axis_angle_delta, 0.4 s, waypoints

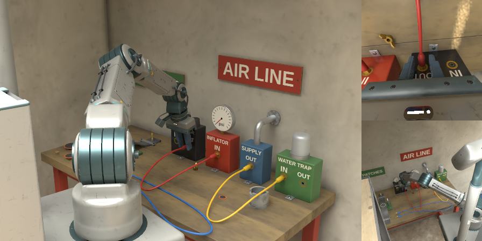R 625 438 67, 26 4 -97, -14 99 1, 30. Camera -329 -740 660, 59 74 -31, 78 -62 0

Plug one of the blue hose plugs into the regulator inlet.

position: -3.8 1.2 3.8; rotation: -0.02 -0.06 1.00 10.6
